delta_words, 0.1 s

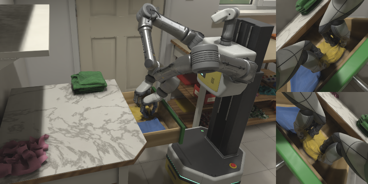R 70 761 1213, 7 100 2, -81 7 -59, 9, tips 17 39 134, 25 64 135, 6 65 135, -11 64 132. L 102 759 1122, 7 100 3, 100 -7 3, 9, tips 17 -39 134, 25 -64 135, 6 -64 136, -11 -64 132. Base. Camera 1457, 2 49 87, 100 -5 0

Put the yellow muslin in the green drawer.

R right 3 up 1 away 2 tipright 1 open 5t499496500i500503500m500502500r500504500 L right 3 up 1 tipright 1 open 5t500503500i500498500m500499500r500498499 B500500500
